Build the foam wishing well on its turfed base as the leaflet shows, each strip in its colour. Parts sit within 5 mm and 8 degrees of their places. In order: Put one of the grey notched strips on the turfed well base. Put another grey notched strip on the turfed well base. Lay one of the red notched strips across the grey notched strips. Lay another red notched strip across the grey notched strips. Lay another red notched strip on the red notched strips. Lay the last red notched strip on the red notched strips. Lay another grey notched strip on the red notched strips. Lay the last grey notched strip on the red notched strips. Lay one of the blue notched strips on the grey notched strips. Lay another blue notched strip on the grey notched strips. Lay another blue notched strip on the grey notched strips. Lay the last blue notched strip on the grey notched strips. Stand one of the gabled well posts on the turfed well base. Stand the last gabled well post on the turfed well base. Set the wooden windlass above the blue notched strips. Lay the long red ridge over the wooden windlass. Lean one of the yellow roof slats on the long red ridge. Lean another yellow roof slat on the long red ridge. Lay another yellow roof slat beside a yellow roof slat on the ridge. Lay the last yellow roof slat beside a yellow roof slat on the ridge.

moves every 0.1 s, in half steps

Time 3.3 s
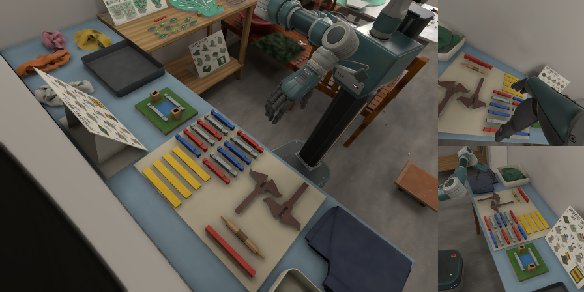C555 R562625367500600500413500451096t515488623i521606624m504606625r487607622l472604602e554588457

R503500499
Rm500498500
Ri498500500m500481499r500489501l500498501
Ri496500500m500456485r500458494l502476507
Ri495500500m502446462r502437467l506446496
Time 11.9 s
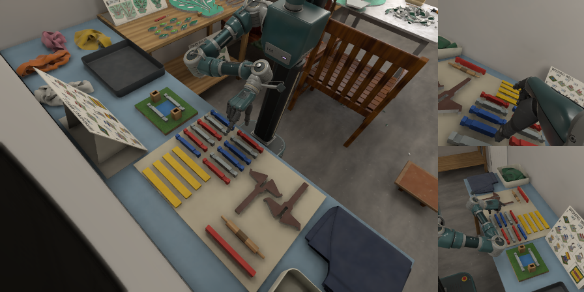C555 R530669388489591459431463438072t515488623i515606624m506544575r490540567l478539560e489658471

hold
hold
R505504503503500499500t500505501i500496501
R508508506506500496500t500510502i500490502
R508512506507498494500t500512501i500488501
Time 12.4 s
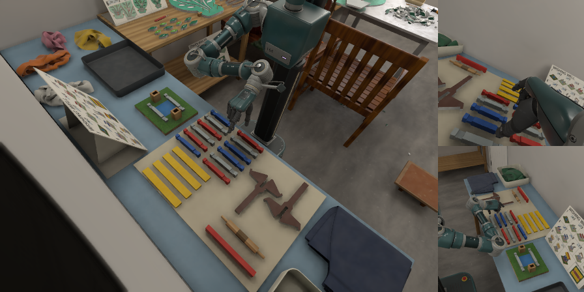C555 R531670389490592462430466437060t515495625i515598626m506544575r490540567l478539560e489658470

R508512506504498495500t500512500i500487500
R508514506504498495500t500510500i500489500
R510516507507498494500t500511500i500488500
R508524506510498493500t500512500i500488500
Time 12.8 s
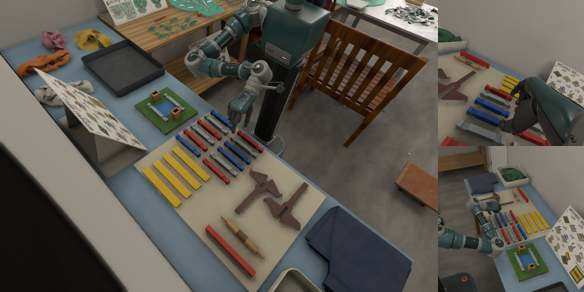C555 R532674390495594466430472434038t515510625i515581626m506544575r490540567l478539560e489660472

R508530506510498492500t500510500i500488500
R508532506511498490500t500509500i500488500
R509534509511498490500t500509500i500495500
R508534506509496491500t500509500i500495500e499508513
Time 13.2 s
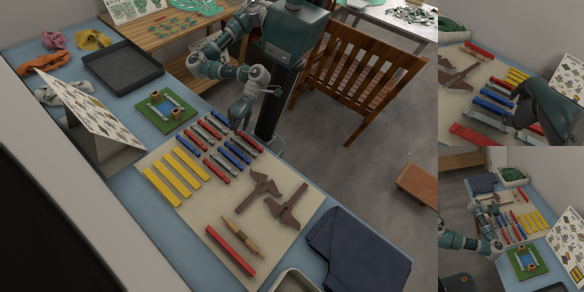C555 R534681392502596473429482431020t515522625i515570626m506544575r490540567l478539560e490664473

R506534505509496491500t500503499i500494499m500500499r500500499
R505532504510498492500t501513496i502481495m500500497r500500497l501500498
R505530503510498492500t500501500i500499500m500500501r500500499l501500500
R506530501508498493500t501511498i501493498m500500499r500500499l500500499
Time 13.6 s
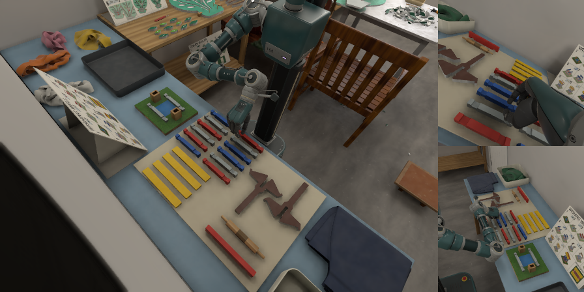C555 R535688393509598480430492429008t516529623i516560624m506543574r490540565l479539559e490665476

R505530503508498493500t499496501i498508502m500500501r500500501l500500501
R505526503508498493500t499497501r500500501
R502520501504498495500i499507502m500500501
R502516501503498497500
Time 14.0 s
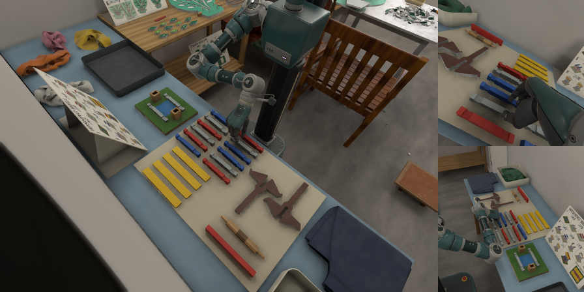C555 R536693394513598484431498428012t515528624i515565625m506544574r490540566l479539559e491668478

R502516501
R503514499503500499500
R503514499
R503508499501500498500
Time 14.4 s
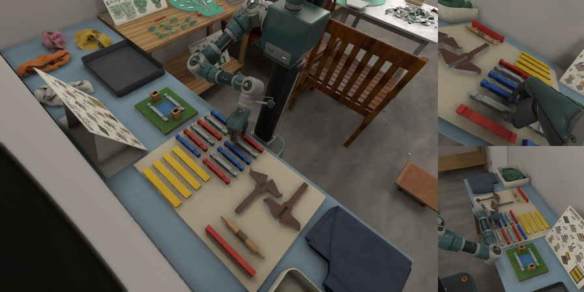C555 R536696394514598486431500428012t515527624i515566626m506544574r490540566l479539559e491669478

R502502501
hold
hold
hold
R502506505
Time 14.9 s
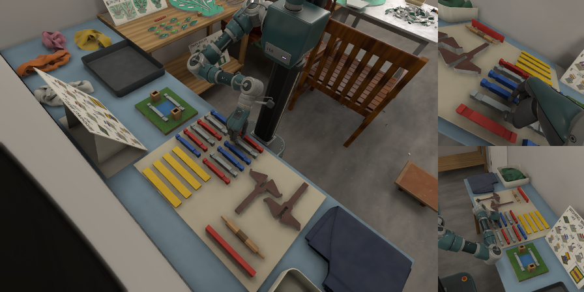C555 R536696394515598486431500428012t515527624i515566626m506544574r490540566l479539559e491669479

R500516509
R501522507e494502513
R501524503
R503520499
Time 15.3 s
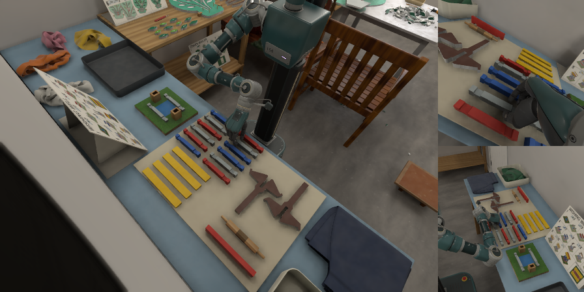C555 R535701395515598486431500428012t515527624i515566626m506544574r490540566l479539559e491670481

R504516502
R502508501
hold
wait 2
Rt500506500i500494500
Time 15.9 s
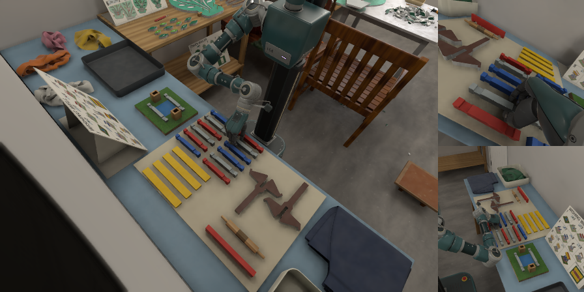C555 R535703395515598486431500428012t515527624i515566626m506544574r490540566l479539559e491671482

hold
Rt500505500i500494500
Rt500504500i501494500
Rt500502499i500497499m500500499
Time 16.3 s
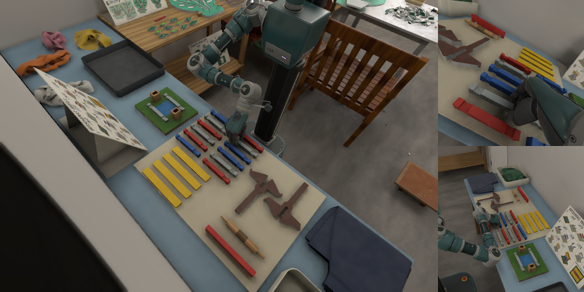C555 R535702395515598486431500428005t515532625i515560626m506544574r490540566l479539559e491671482

Rm500500498r500500499l500500499
R502488501500496500500r500501498l500500498
R499464502500490500500
R478444510500478500500m500500499
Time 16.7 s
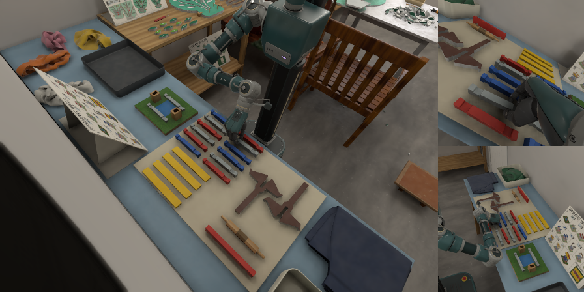C555 R535699395516598487433500425005t515532624i516560626m506544572r490541564l479539558e490669482

R448436522500462500500
R419438533500450500500
R402448541500446500500e429428606
R394460544498444499500
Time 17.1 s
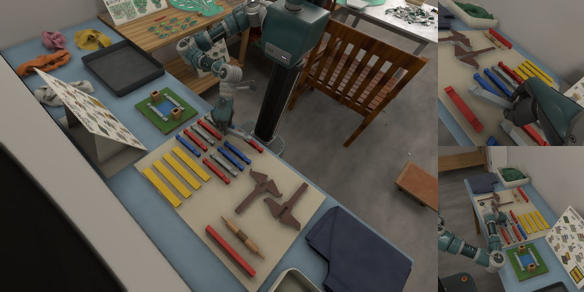C555 R520687402519598493461501408005t515532624i516560626m506544572r490541564l479539558e477657497

R391468544498442499500
R389474544498442499500
R385478544498444499500
R385484544500444500500
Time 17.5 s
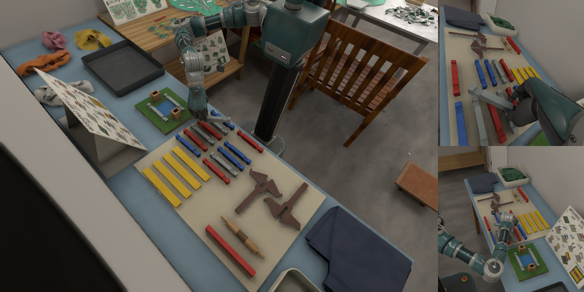C555 R496682411521598501501500400005t515532624i516560626m506544572r490541564l479539558e470646515

R387488545500442500500
R389494545500442500500
R389498545500442500500
R392508543500444500500
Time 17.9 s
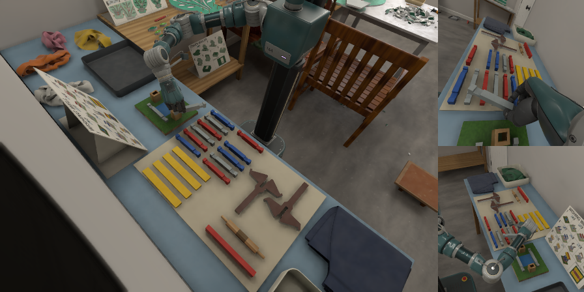C555 R471680421520598509541500409005t515532624i516560626m506544572r490541564l479539558e469643515

R399520542500446500500
R423530533500454500500
R458538520501468503500
R485534509501482503500
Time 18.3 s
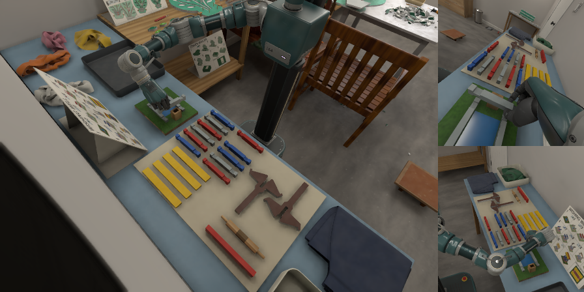C555 R454686428517597514568499426005t515532624i516560626m506544572r490541564l479539558e470643505

R498518504
hold
hold
hold
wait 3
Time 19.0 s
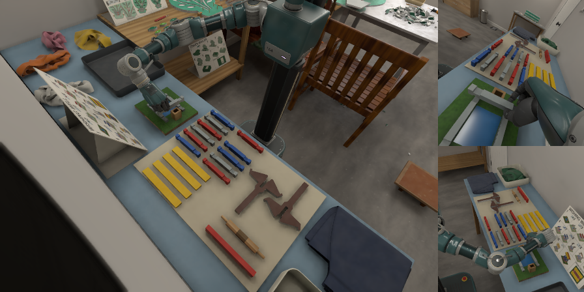C555 R453688429516598515570499429005t515532624i516560626m506544572r490541564l479539558e470644504

hold
hold
hold
R502496501
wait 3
R505504503504500502500
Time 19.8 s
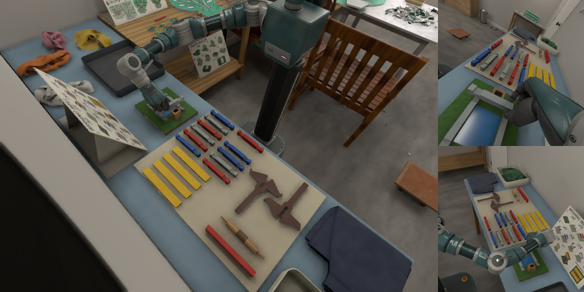C555 R453688429516598515570499429005t515532624i516560626m506544572r490541564l479539558e470643504

R506510505
R507518503
R504526502502500501500
R504532500t501502500r500500499
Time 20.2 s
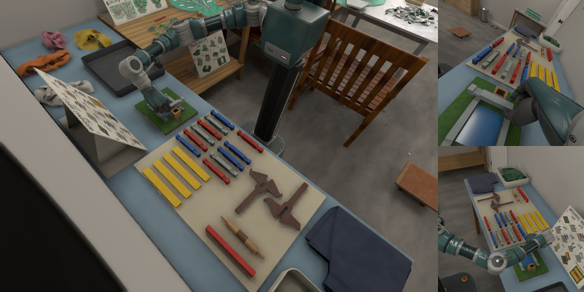C555 R454692430515597517570502429005t515532624i516560626m506544572r490541564l479539558e470645504

R503530499
R502524501
R502516501
R504512502
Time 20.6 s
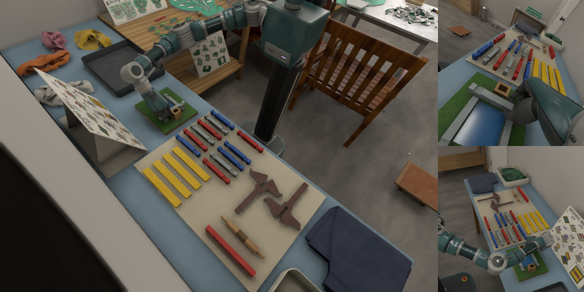C555 R454697429515597517570502429006t515532625i516560626m506544572r490541563l479539557e471647503

R504512502
R502510501
R503508499
hold
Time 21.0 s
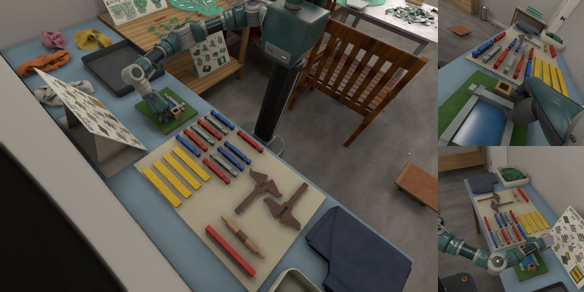C555 R454699429515597517570502429005t516532624i515560626m506544572r490541563l479539557e472648503

hold
hold
hold
hold
Rt500501500i500499500
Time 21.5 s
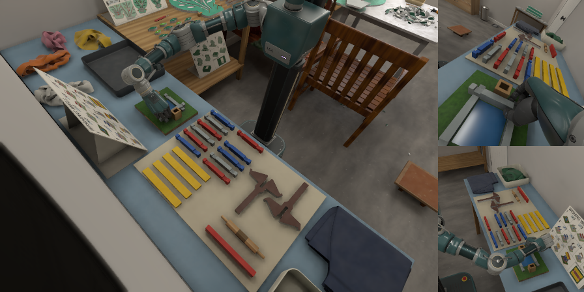C555 R454700429515597518570502429005t516532624i515560626m506544572r490541563l479539557e472648503

Rt500499500i500499500
Ri500501500
Rt500498500i500502500
Rt500497500i500503500
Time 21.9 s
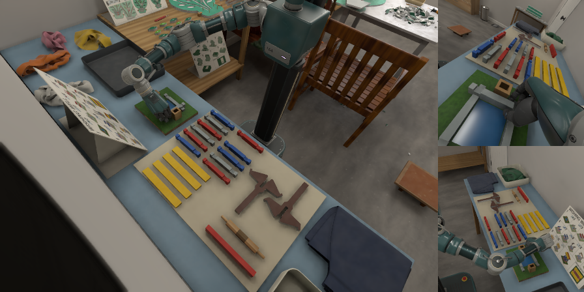C555 R454700430515597518570502429008t515530625i515562626m506544572r490541563l479539557e472648503

Rt500497500i499503500
Ri499504500m500500501r500500501l500500501
Rm500500502r500500502
Rt500499500l500500502
Rr500500502
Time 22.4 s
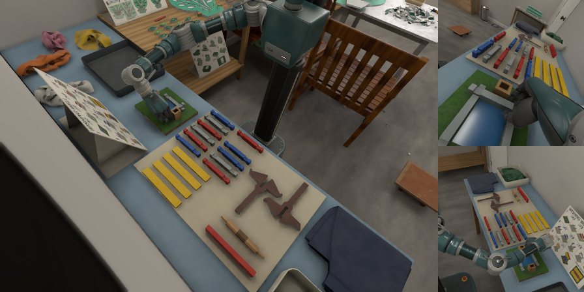C555 R454700430515597518570502429012t515528624i515566626m506544574r490541565l478539559e472648503

hold
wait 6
R504494502
R504470502500506500500e493484510
R504438500500514500500
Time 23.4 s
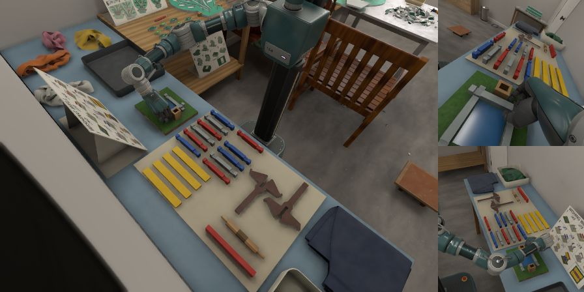C555 R454698429516597517569502428013t515527624i515566626m506544574r490541566l478539560e471647504

R506406496500526500500
R516388490500538500500
R529382476499546502500
R544388461499550502500e490460531
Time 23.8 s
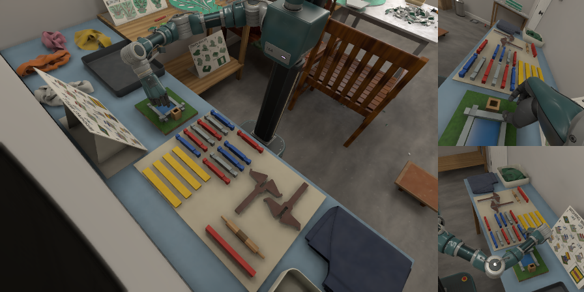C555 R457676427518597513548502413013t515527624i515566626m506544574r490541566l478539560e469640512

R564410442498550499500
R580436427498550499500
R592472415501550498500
R596498412500550500500
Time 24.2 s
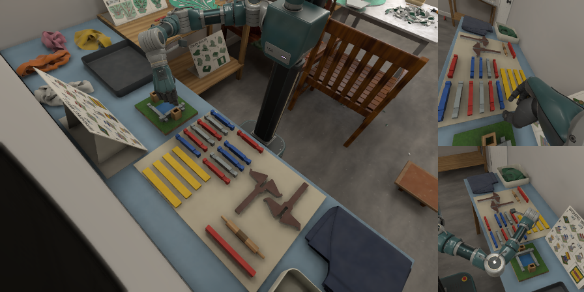C555 R472662412521598505514502401013t515527625i515566626m506544574r490541566l478539560e468635511

R596522412498550499500
R594536416498552499500
R591550417498552499500
R588560419500550500500
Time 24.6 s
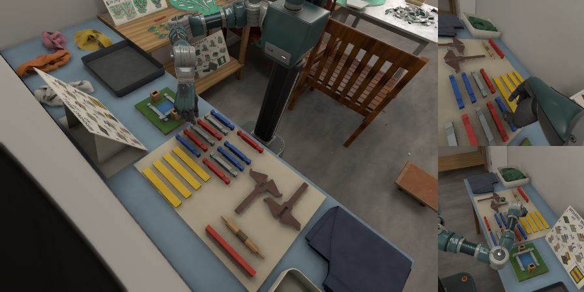C555 R491669393521598496477501403013t515527625i515566626m506544574r490541566l478539560e470638498

R586570423500550500500
R580576427499550502500e542540409
R572582434499550502500e551546413
R561582444499546502500e556548422
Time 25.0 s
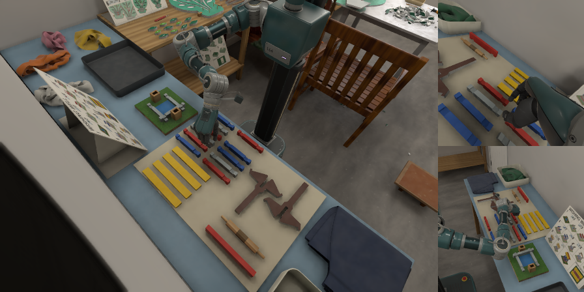C555 R507684377518598489445501417013t515527625i515566626m506544574r490541566l478539560e478646479

R541574464500534500500
R521556483500520500500
R506532496499510502500
hold
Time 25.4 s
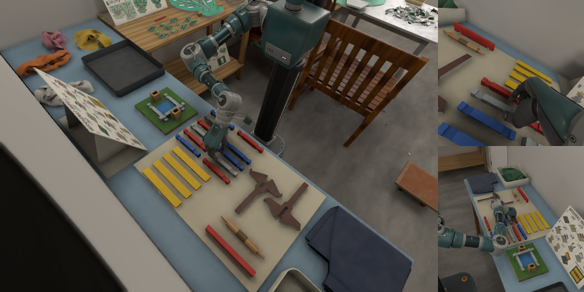C555 R513696372515598486431500427013t515527625i515566626m506544574r490541566l478539560e485654472

hold
hold
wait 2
R499506502
R499514502502500501500
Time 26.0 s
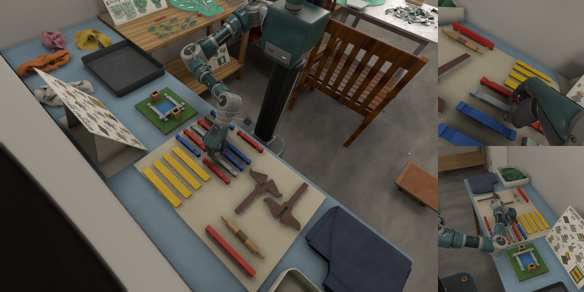C555 R512697372515598486431500427013t515527625i515566626m506544574r490541566l478539560e485654472

R500522500
R503524499
R504522502
R504514502
